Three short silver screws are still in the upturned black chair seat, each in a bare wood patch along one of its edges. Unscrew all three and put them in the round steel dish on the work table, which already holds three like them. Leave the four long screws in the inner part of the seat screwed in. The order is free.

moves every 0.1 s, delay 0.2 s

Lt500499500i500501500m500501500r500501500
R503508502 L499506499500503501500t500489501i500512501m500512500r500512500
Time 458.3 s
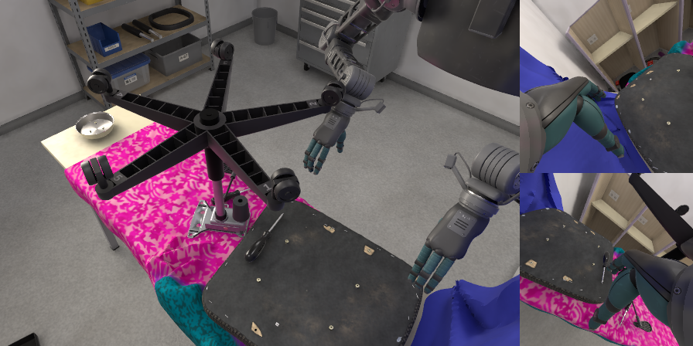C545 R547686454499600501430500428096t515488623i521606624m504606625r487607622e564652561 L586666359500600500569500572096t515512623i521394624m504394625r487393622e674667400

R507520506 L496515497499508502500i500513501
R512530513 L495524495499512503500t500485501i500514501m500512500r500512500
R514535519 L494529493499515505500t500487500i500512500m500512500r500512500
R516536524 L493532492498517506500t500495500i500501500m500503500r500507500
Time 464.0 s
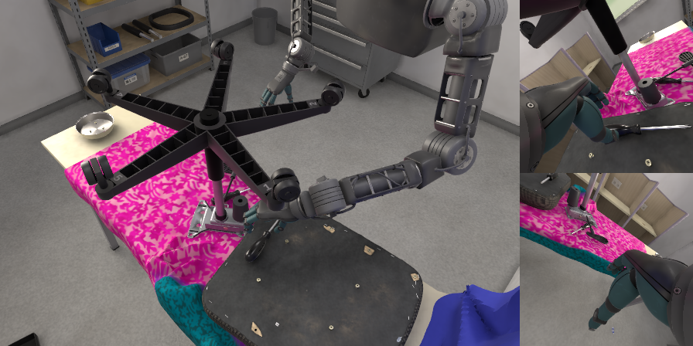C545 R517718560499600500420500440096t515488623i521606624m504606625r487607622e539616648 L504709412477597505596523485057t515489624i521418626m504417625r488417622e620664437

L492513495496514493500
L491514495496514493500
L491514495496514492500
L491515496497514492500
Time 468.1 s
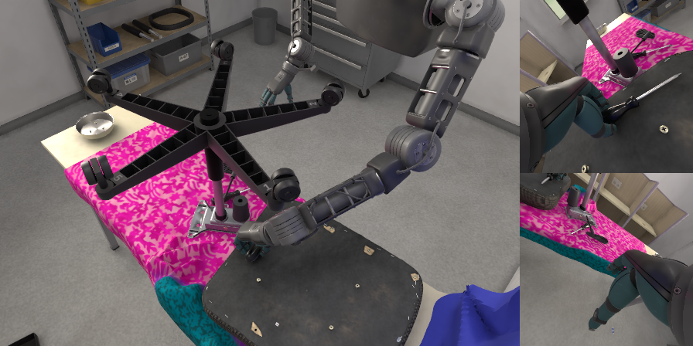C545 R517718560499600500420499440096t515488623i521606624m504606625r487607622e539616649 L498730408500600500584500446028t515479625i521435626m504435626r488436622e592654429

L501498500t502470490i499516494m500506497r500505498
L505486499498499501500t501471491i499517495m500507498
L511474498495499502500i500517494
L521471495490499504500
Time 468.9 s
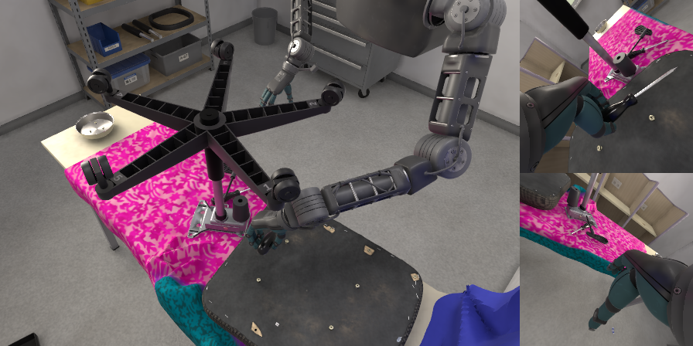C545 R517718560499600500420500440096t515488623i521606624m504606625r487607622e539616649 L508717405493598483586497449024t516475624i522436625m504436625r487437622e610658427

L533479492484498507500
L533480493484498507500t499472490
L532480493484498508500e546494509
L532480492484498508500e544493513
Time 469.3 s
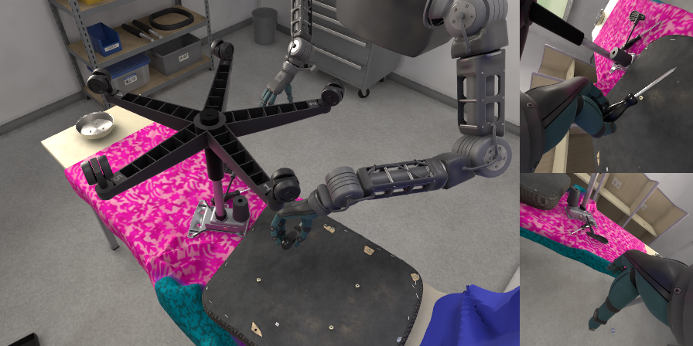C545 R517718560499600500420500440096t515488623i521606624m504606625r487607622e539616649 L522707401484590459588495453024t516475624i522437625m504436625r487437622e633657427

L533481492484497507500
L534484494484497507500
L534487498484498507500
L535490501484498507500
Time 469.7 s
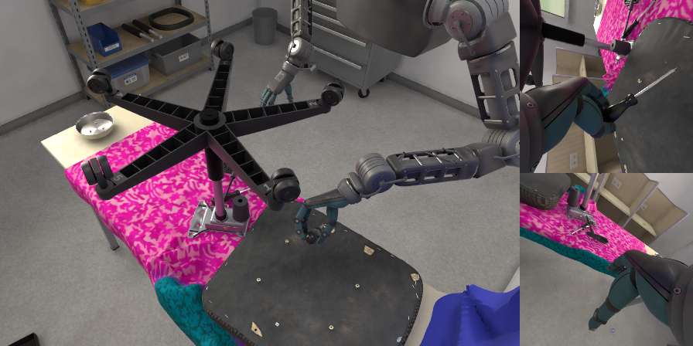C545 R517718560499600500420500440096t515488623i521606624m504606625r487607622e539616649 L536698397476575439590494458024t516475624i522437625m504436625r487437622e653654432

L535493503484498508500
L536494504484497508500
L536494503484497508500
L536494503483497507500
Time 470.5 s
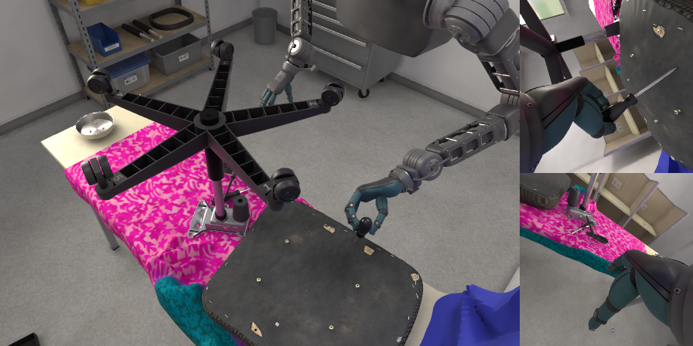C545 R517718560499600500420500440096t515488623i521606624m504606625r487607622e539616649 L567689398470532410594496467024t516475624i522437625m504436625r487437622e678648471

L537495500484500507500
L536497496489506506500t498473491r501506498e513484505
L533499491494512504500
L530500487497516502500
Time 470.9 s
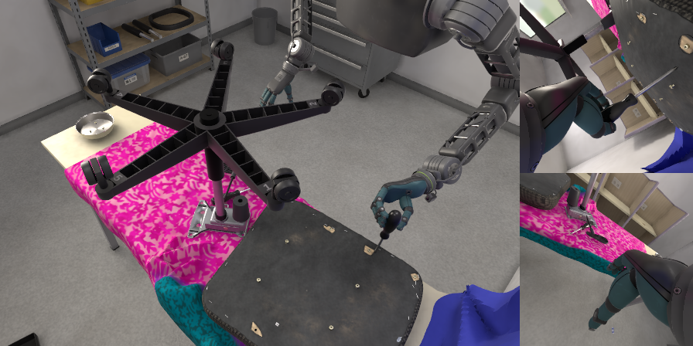C545 R517718561499600500420500440096t515488623i521606624m504606625r487607622e539616649 L583686398468508406595498468024t516475624i522437625m504436625r487437622e678645492

L525502487498517500500
L523502487499518500500
L523502486500518500500
L524504487500518500500
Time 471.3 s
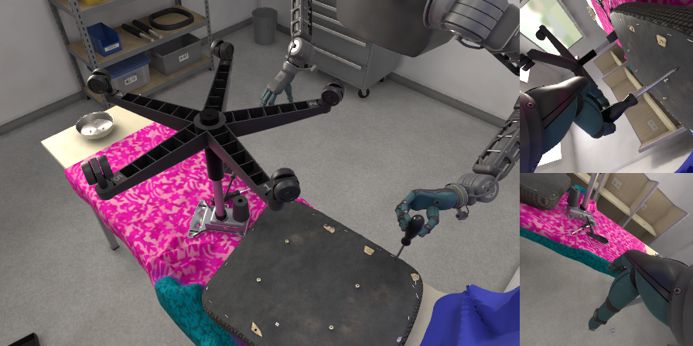C545 R517718560499600500420500440096t515488623i521606624m504606625r487607622e539616648 L594687394446503416584498446024t515475624i522437625m504436625r487437622e689635479

L523507488500517500500
L519508491500514500500
L513507494500510500500
L507504497
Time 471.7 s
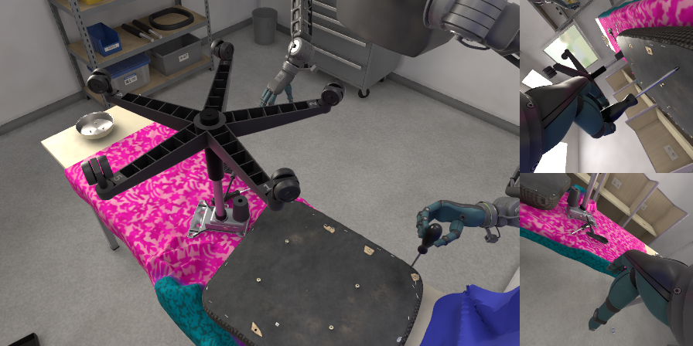C545 R517718560499600500420500440096t515488623i521606624m504606625r487607622e539616649 L603689390426503433567499426024t515475624i522437625m504436625r487437622e693628461

L502502499500501500500
hold
hold
L498503501495500501500
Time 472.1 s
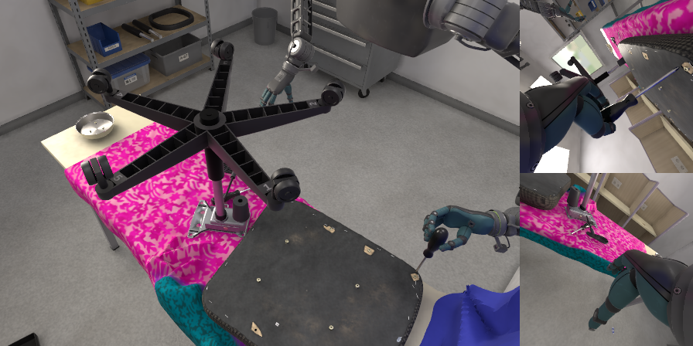C545 R517718560499600500420500440096t515488623i521606624m504606625r487607622e539616649 L606691389422503438562499421024t515475624i522437625m504436625r487437622e692627456

L497507502492500502500
L497506502494500502500
hold
hold
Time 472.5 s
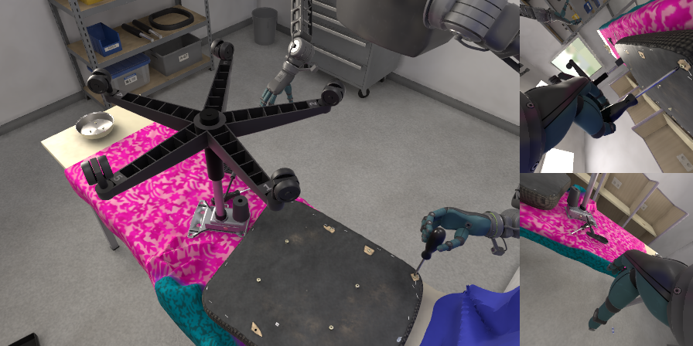C545 R517718560499600500420500440096t515488623i521606624m504606625r487607622e539616649 L605692390421497438562495422024t515475624i522437625m504436625r487437622e691630457

hold
hold
L500500500
L500502500
L500503500
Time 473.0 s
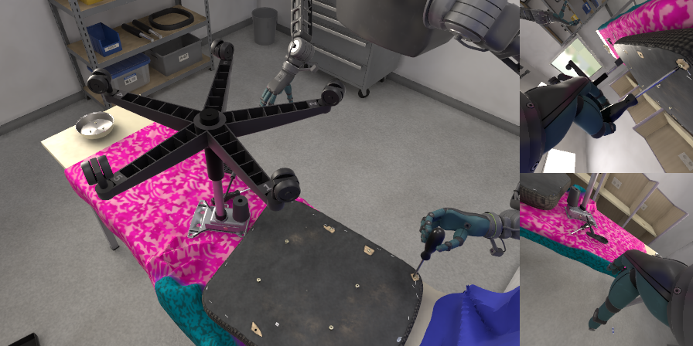C545 R517718560499600500420500440096t515488623i521606624m504606625r487607622e539616649 L605692390421497438562494422024t515475624i522437625m504436625r487437622e690631457

L500500500
hold
hold
hold
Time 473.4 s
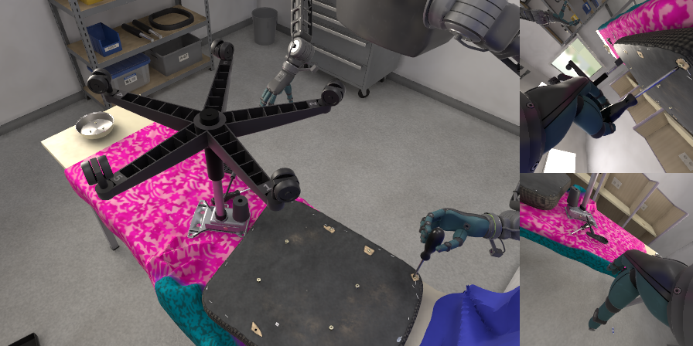C545 R517718560499600500420499440096t515488623i521606624m504606625r487607622e539616649 L605693390421497438562494422023t515475624i522437625m504436625r487436622e690631457

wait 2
L501499500
L501498500
L502498500
L503499500
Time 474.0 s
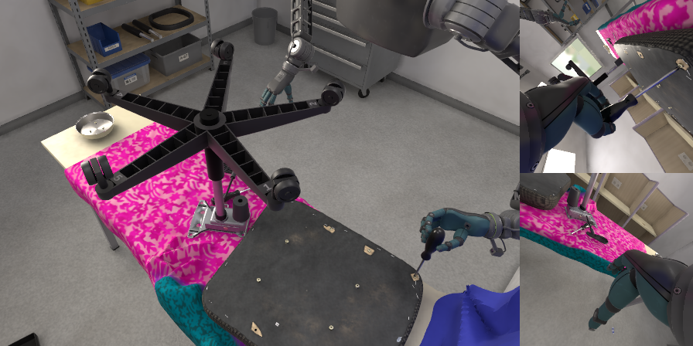C545 R517718560499600500420499440096t515488623i521606624m504606625r487607622e539616649 L605692390421497438562494422023t515475624i522437625m504436625r487436622e690631457

hold
hold
hold
Li498516495m501506498r502507497
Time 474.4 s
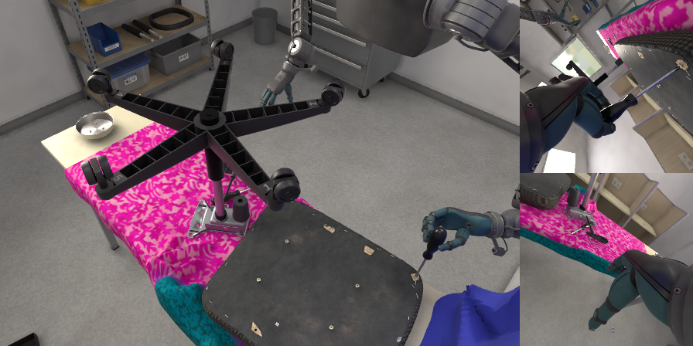C545 R517718560499600500420500440096t515488623i521606624m504606625r487607622e539616649 L606692390421497438562494422023t515475624i522437625m504436625r487436622e690630457

L500501500
L500502500
L500502500r501505498
L500502500
L500500500
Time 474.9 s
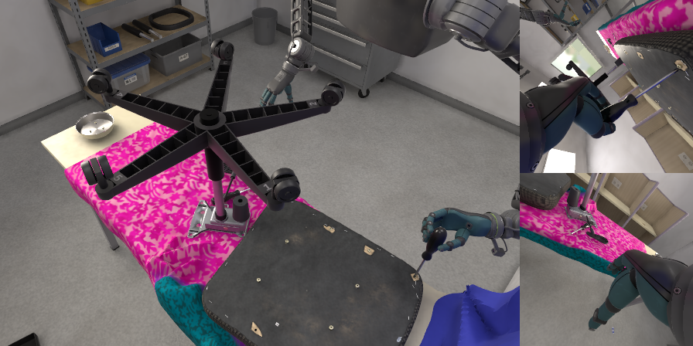C545 R517718560499600500420500440096t515488623i521606624m504606625r487607622e539616649 L606693390421497438562494422023t515475624i520437625m505436625r488436621e690631457

hold
hold
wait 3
L501499502
L502499503
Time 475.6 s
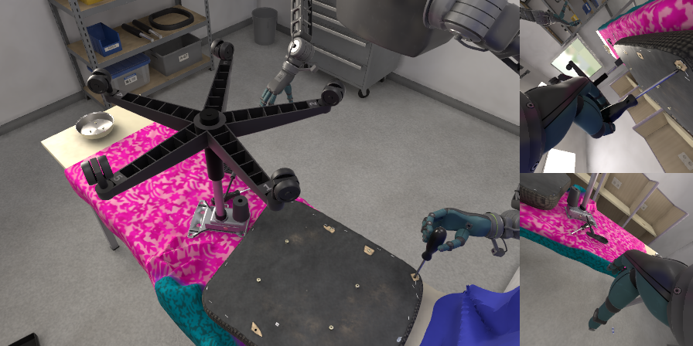C545 R517718560499600500420500440096t515488623i521606624m504606625r487607622e539616649 L606693390421497438562494422023t514475624i520437625m505436625r489436621e690631457

hold
hold
Lt501473491r500505498
hold
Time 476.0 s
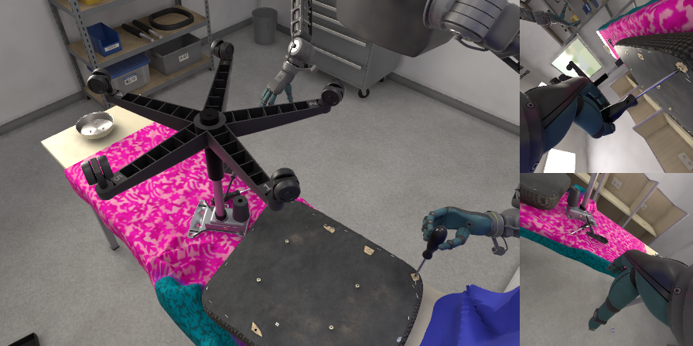C545 R517718560499600500420500440096t515488623i521606624m504606625r487607622e539616648 L606693391421497438562494422023t514475624i520437625m505436625r489436621e690630458

hold
hold
L499500501
L500501501
L500501500
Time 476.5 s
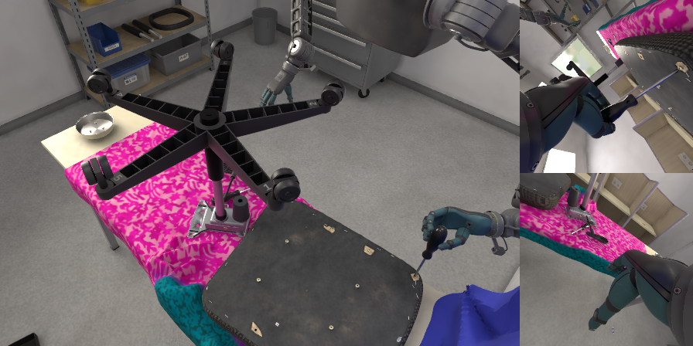C545 R517718560499600500420500440096t515488623i521606624m504606625r487607622e539616649 L606693391421497438562494422023t514475624i520437626m505436625r488436621e690630458

hold
L500501500
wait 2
L500500500500499500500t502473491r500504499
L500501501500492500500
L499501503500488500500
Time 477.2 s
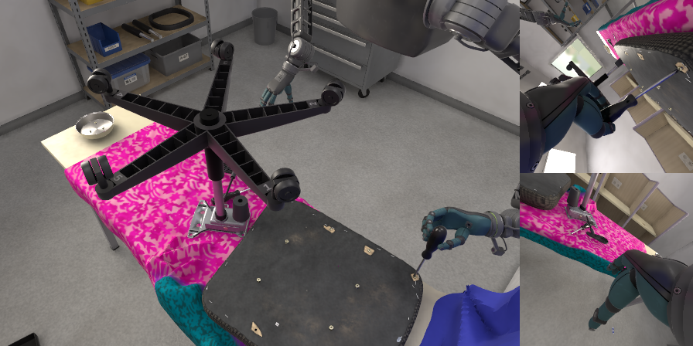C545 R517718560499600500420500440096t515488623i521606624m504606625r487607622e539616649 L606693391421497438562494422023t514475624i520437625m505436625r488436621e690631458

L501501502500497500500
L504500498500510500500
L504499495499518499500
L503500497499517499500
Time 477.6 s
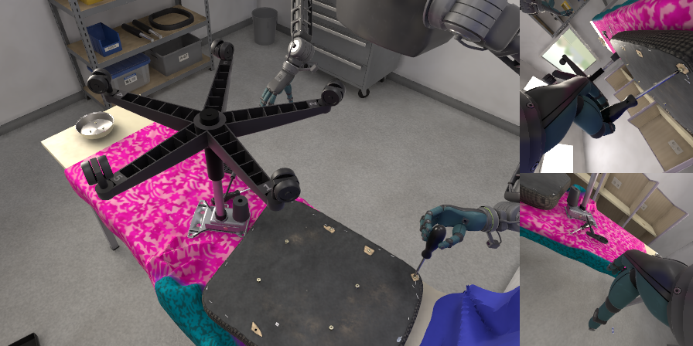C545 R517718561499600500420500440096t515488623i521606624m504606625r487607622e539616648 L606693391427496431569494428023t514474624i520437626m505435625r488436621e691632463

L500501500500504500500
L498501502501489500500
L497501505501482500500
L498500504501484500500
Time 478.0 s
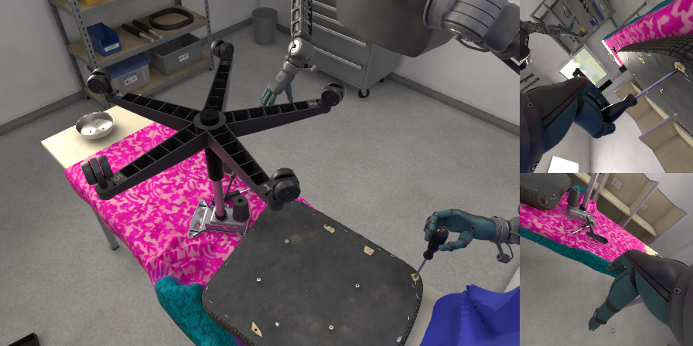C545 R517718560499600500420499440096t515488623i521606624m504606625r487607622e539616649 L607693390416496446554494416023t514474624i520437626m505436625r488436621e690630453

L499500500500497500500
L501500498499510500500
L503500495499517500500
L503500495500516500500
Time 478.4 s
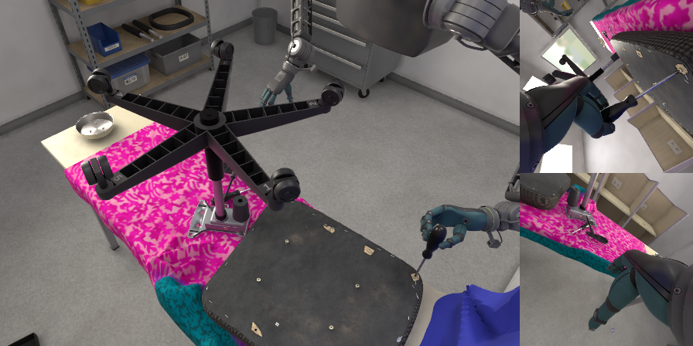C545 R517718561499600500420500440096t515488623i521606624m504606625r487607622e539616648 L606693391427497432568494427023t514475624i520437626m505435625r488435621e691632463

L501500499500504500500
L499500502500491500500
L499501503501490500500
hold
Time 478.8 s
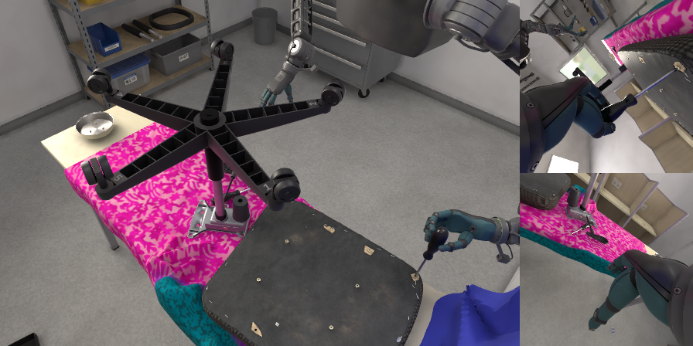C545 R517718560499600500420499440096t515488623i521606624m504606625r487607622e539616649 L607693390416496446555494416023t515474624i520437626m505435625r488436621e689630454

L500500499
hold
L500501501
hold
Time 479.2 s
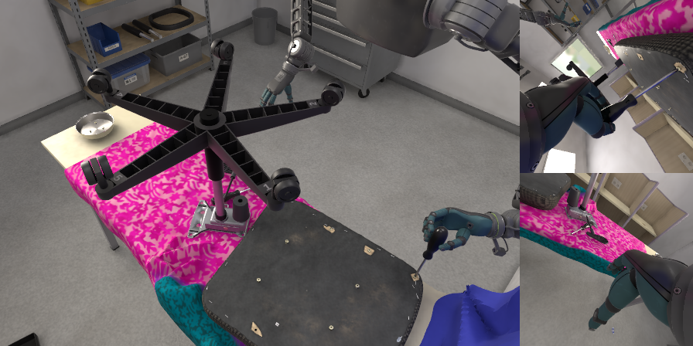C545 R517718560499600500420499440096t515488623i521606624m504606625r487607622e539616648 L607693390421497438562494422023t514474624i520437626m505435625r488436621e690631458

L500500500500498500500
L499501502500492500500
L498501503500486500500
L498501503500487500500t503473491
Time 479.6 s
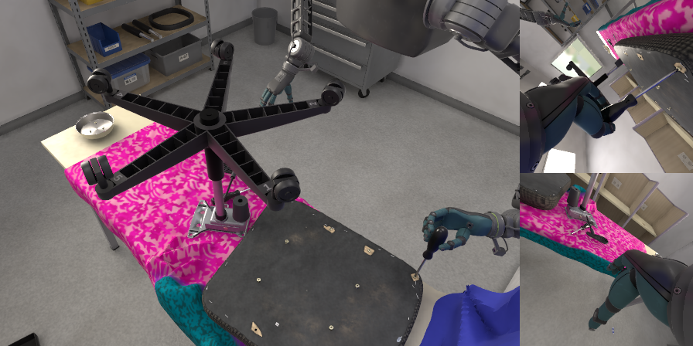C545 R517718560499600500420499440096t515488623i521606624m504606625r487607622e539616649 L607693391422497438563494422023t514474624i520437626m505436625r488436621e690631459

L499501501501491500500
L499501500501493500500
L499501502500494500500
L499501503500494500500
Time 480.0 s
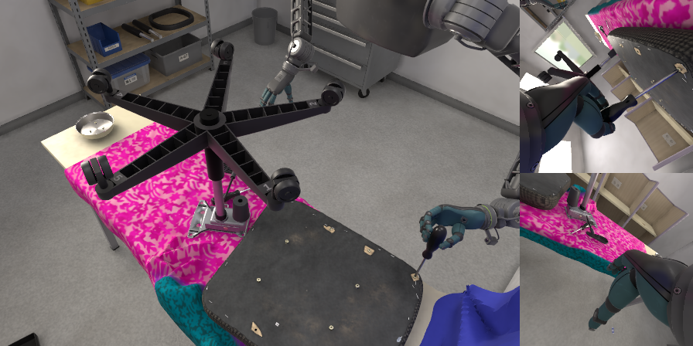C545 R517718560499600500420500440096t515488623i521606624m504606625r487607622e539616649 L606693391434497425575494434023t514474624i520437626m505436625r488436621e690633468

L499501501501493500500
L500501501501488501500
L499501502501484501500
L496501503501482500500
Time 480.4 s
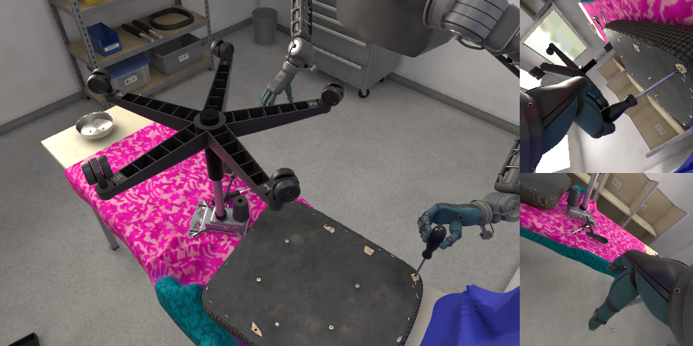C545 R517718560499600500420499440096t515488623i521606624m504606625r487607622e539616649 L606693391441497419581495441023t514474624i520437626m505436625r488436621e689635474

L496501502501481500500
L497501502501480501500
L496501502501481501500
L495501501501481500500
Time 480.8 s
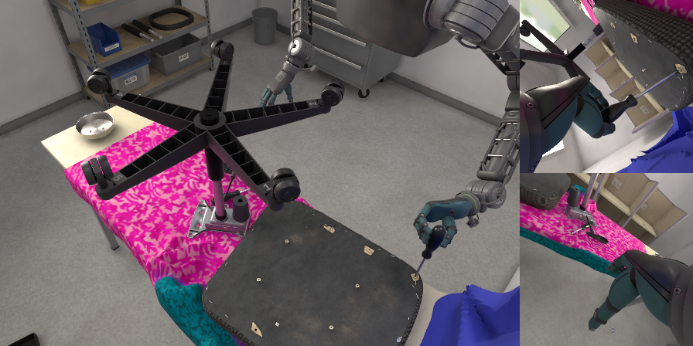C545 R517718560499600500420499440096t515488623i521606624m504606625r487607622e539616648 L606693391464497407593495464023t514474624i520437626m505436625r488436621e683640489

L496501500501482500500
L500500500500501500500
hold
Lt505473491r500504499
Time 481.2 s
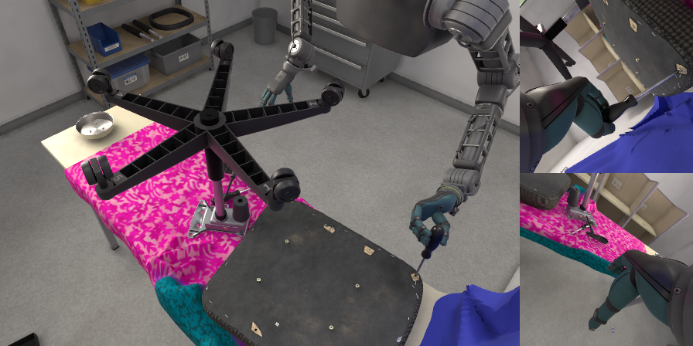C545 R517718560499600500420499440096t515488623i521606624m504606625r487607622e539616648 L606693390491498400600496491023t514474624i520437626m505436625r488436621e670647505

hold
hold
L502501502498503500500
L504502505496507501500
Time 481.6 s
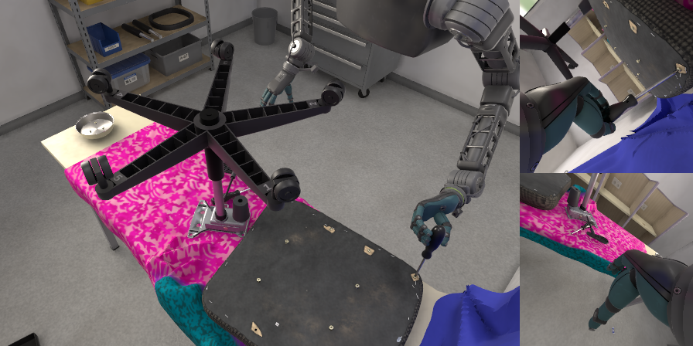C545 R517718560499600500420499440096t515488623i521606624m504606625r487607622e539616649 L606693391483498401599496484023t514475624i520437626m505436625r488436621e674645501

L504502507495508501500
L504502506495507501500
L503502504497505501500
L501501501
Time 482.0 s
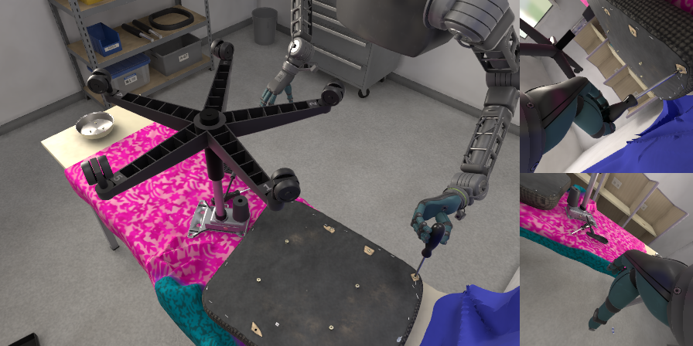C545 R517718560499600500420500440096t515488623i521606624m504606625r487607622e539616649 L607693392476493403597496476023t515474624i520437626m505436625r487436621e676644499

hold
hold
L499501501t503479494i500512496m500505498r500503499
Lt501493499i500504499m500502500r500501500
Lt500501500i500499500m500499500r500499500
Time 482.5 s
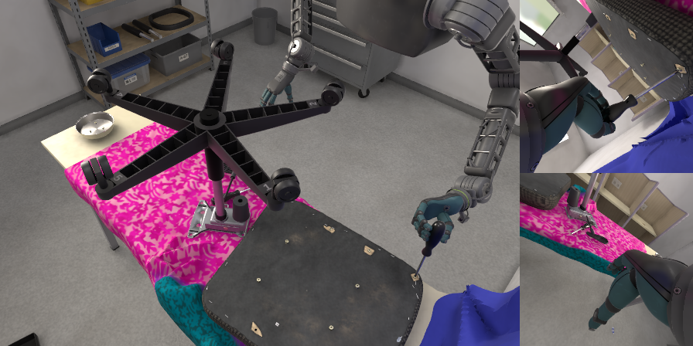C545 R517718560499600500420500440096t515488623i521606624m504606625r487607622e539616649 L607693393472490405596496472023t515474624i520437626m505436625r487436621e677643497

Lt500503500i500497500m500497500r500497500
Lt500504500i500495500m500495500r500494500
Lt501510500i500485500m500488500r500488500
L500499499t501507500i501488500r500489500
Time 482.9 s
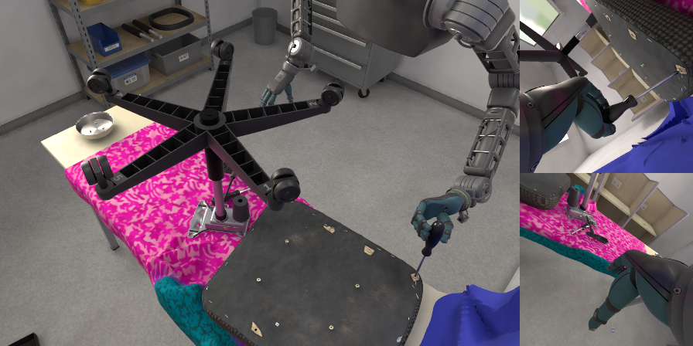C545 R517718560499600500420499440096t515488623i521606624m504606625r487607622e539616649 L607693394472490405596496472027t514477624i520435626m505435625r487434621e677643497

hold
hold
hold
L499500499500499499500
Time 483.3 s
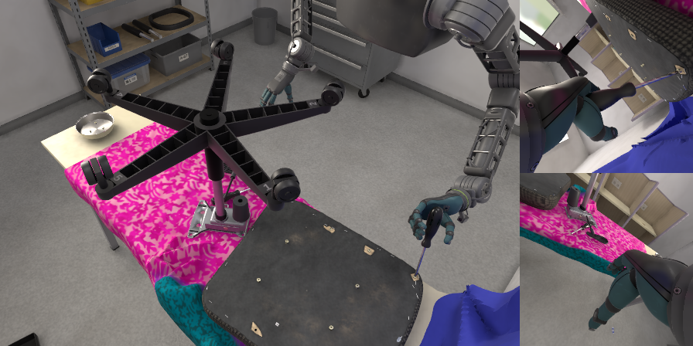C545 R517718560499600500420499440096t515488623i521606624m504606625r487607622e539616649 L607693394472490405596496472047t515484624i521422626m505423625r487422621e677644497

L498501491503497497500
L496501483507495494500
L495501478508493492500
L495502478508493492500
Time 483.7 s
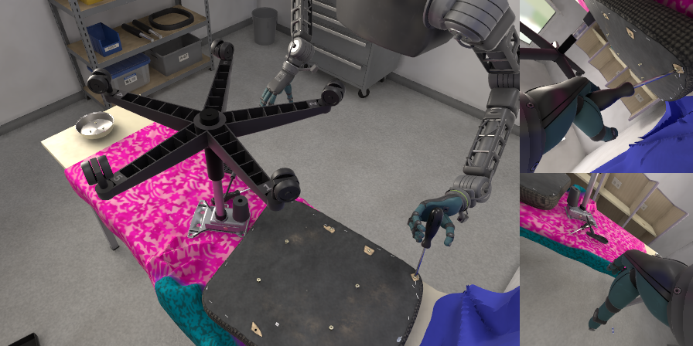C545 R517718561499600500420500440096t515488623i521606624m504606625r487607622e539616649 L607694391474494404597494475047t515485624i521422626m505423625r487422621e677644497

L495502480508493493500
L496501481507494494500
L496501484506495495500
L497501488504496496500
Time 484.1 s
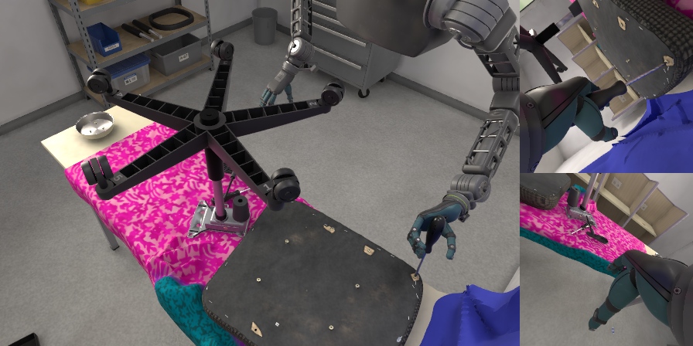C545 R517718560499600500420499440096t515488623i521606624m504606625r487607622e539616649 L605695383483506402598486483047t515485624i521422626m505423625r487422621e678644492

L498501494502498498500
hold
hold
hold
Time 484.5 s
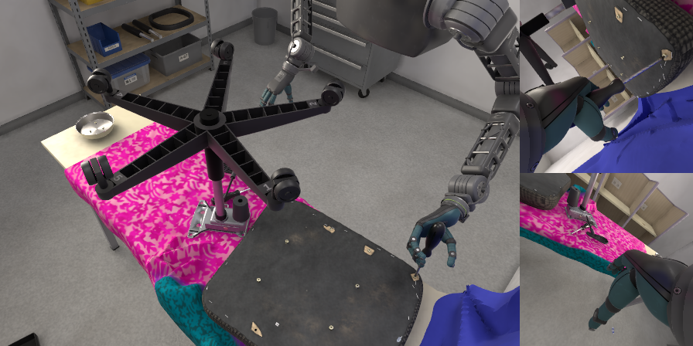C545 R517718560499600500420499440096t515488623i521606624m504606625r487607622e539616649 L604695378490513401597482487047t515485624i521422626m505423625r487422621e679645488

Lt497514500i501507500m499506501r499506501
Lt497511502i502511499m499511497r499511498
Lt497510501i502512498m500511497r499511498
Lt498509500i501512497m501511496r500511497
Lt498513498i499511497m501511496r501511496
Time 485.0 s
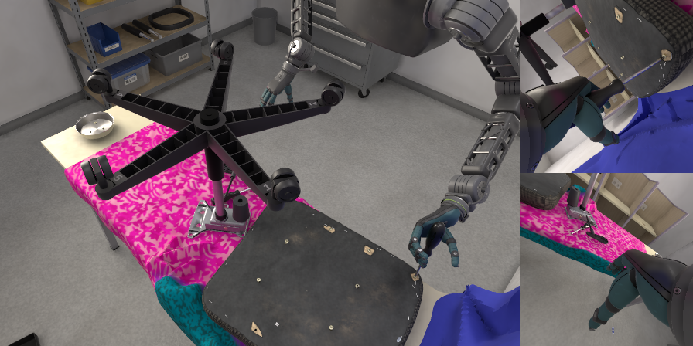C545 R517718560499600500420500440096t515488623i521606624m504606625r487607622e539616649 L604695378490513401597482487050t513496625i522430625m504430624r486429621e679645487

Lt498513498i499511496m500510495r501510496
Lt499510498i499511496m500510495r501510496
Li499510495m500510494r501510495
Li499510495m501509494r501509495
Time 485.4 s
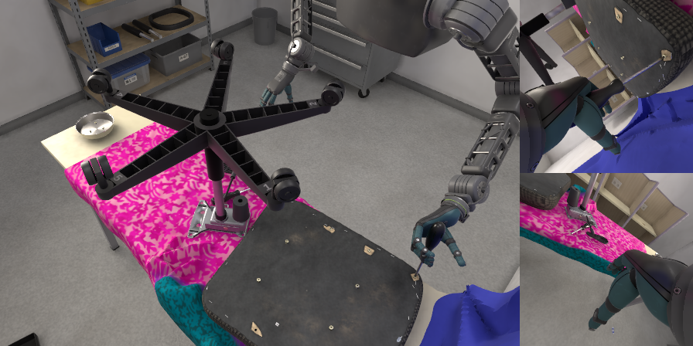C545 R517718560499600500420500440096t515488623i521606624m504606625r487607622e539616649 L604695378489513401597482487050t510508624i522444621m504443619r487442616e679645487

Li499510494m501509493r502509494
Li499509494m500508493r502509494
Li498509493m500508492r501508493
Li499507494m501507492r500508493
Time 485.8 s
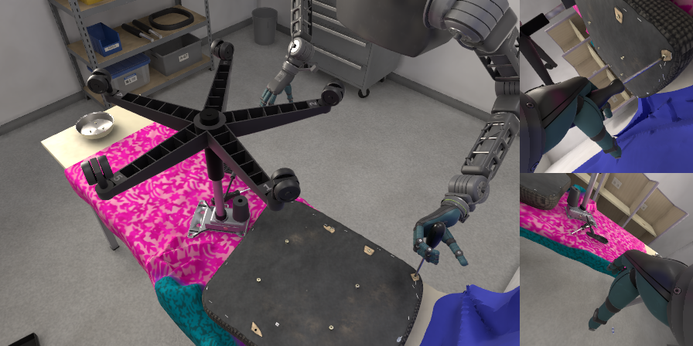C545 R517718560499600500420500440096t515488623i521606624m504606625r487607622e539616649 L604695378489513401597482487041t510512623i521456614m505455611r489454610e679645487

Li499506494m500507492r499508493
Li500504495m500506492r501507492
Li500503496m500506492r501507492
Li500502496m500504493r501506492
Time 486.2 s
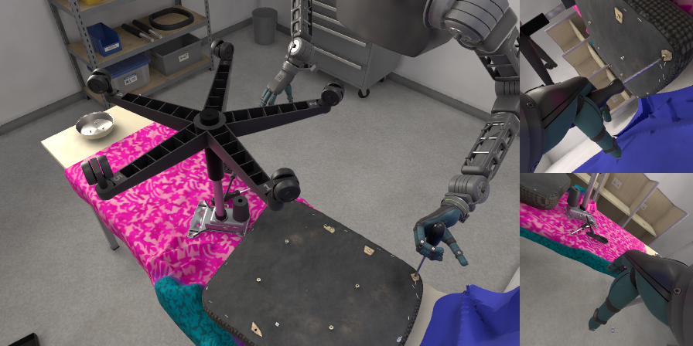C545 R517718560499600500420500440096t515488623i521606624m504606625r487607622e539616649 L604695378489513401597482487032t510512623i519465607m505464601r489464601e679645488

Li500501496m500502494r501505493
Lr501503494
Li500501496m500500496r501501495
Li500501496m500500496
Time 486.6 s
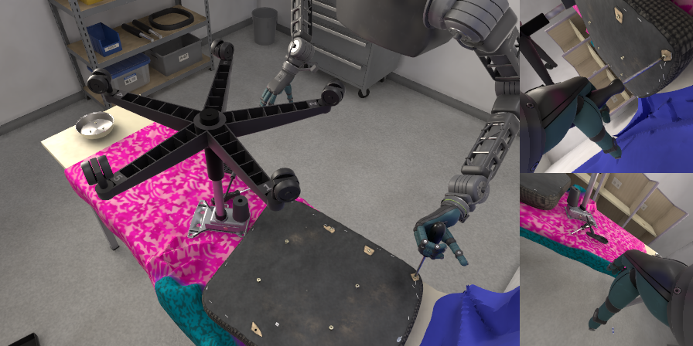C545 R517718560499600500420500440096t515488623i521606624m504606625r487607622e539616649 L604695378489513401597482487029t510512623i519468601m505469592r490471591e679645488

Li500501496r500499497
Li500501496m500499496r500499497
Li500501496r500499497
Li500501496m500499496r500500496
Li500500497m500499497r500500496
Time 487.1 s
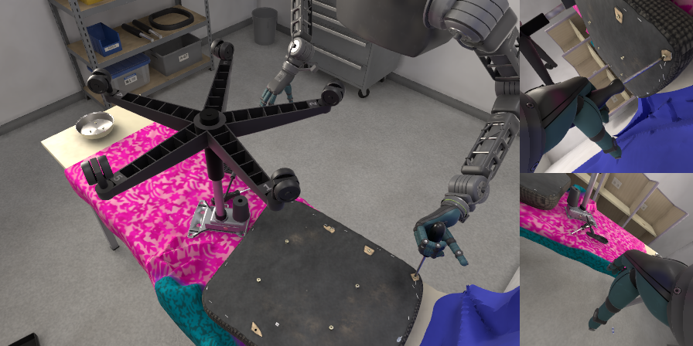C545 R517718560499600500420500440096t515488623i521606624m504606625r487607622e539616649 L604695378489513401597482487028t510512623i520469595m505468586r491471585e679645488

Li500500496
Lr500499497
Li500500496r500499497
Li500500497r500499497
Li500500497
Li500500497
hold
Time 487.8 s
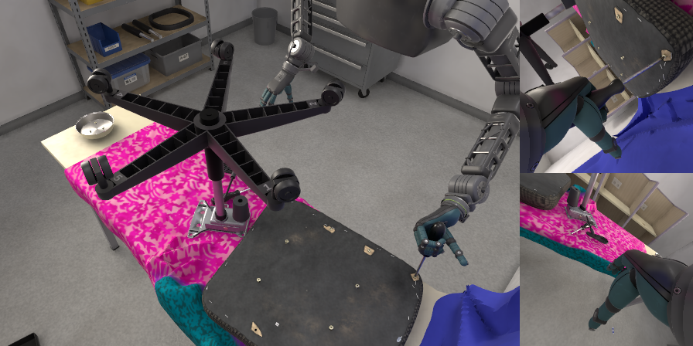C545 R517718560499600500420500440096t515488623i521606624m504606625r487607622e539616649 L604695378489513401597482487029t510512623i520469587m505467583r491470578e679645488

Li500500499
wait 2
L496501495505511499500
L492503490509522498500e536464431
L491502486510527497500e529459421
L488502494508531497500e515461425
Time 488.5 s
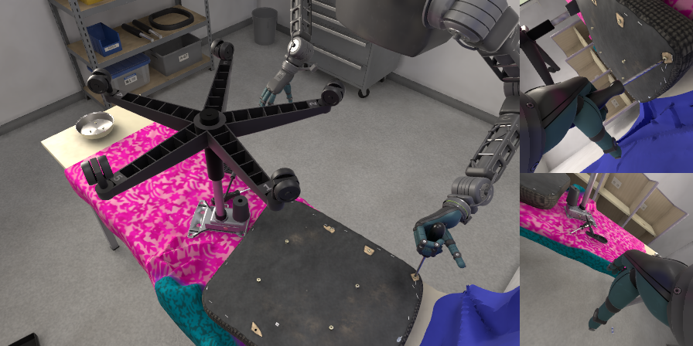C545 R517718561499600501420500440096t515488623i521606624m504606625r487607622e539616648 L603696378484516403597482481029t510512623i520469585m505467583r491470578e683642482

L485501504504538498500e503465429
L487499509501543499500
L488498511499545500500
L492498509499534500500
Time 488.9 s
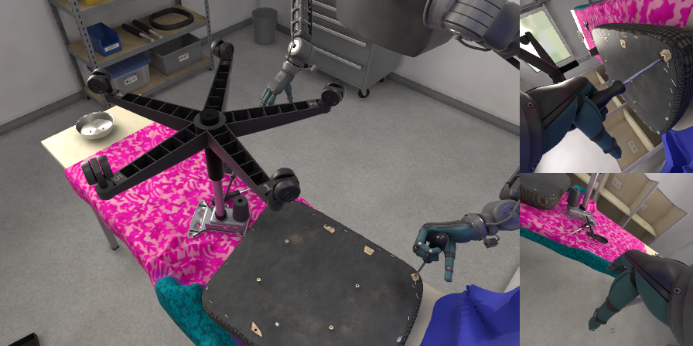C545 R517718560499600500420500440096t515488623i521606624m504606625r487607622e539616649 L595697377437527428571483432029t510512623i520469585m505467583r491470578e691626450

L497499504500516500500
hold
hold
hold
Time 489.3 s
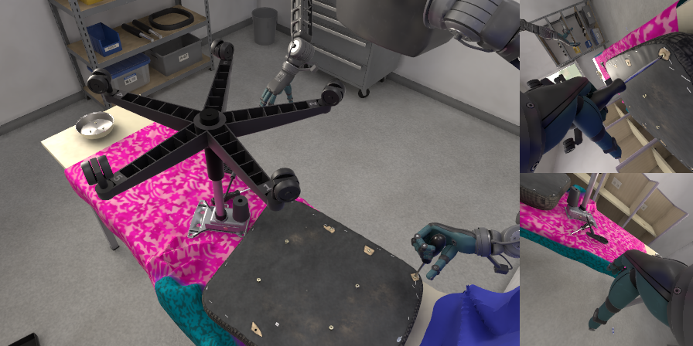C545 R517718560499600500420499440096t515488623i521606624m504606625r487607622e539616648 L592697381414527458539483410029t510512623i520469585m505467583r491470578e685620432

L499499500
hold
Li499500496m500502492r500502492
hold
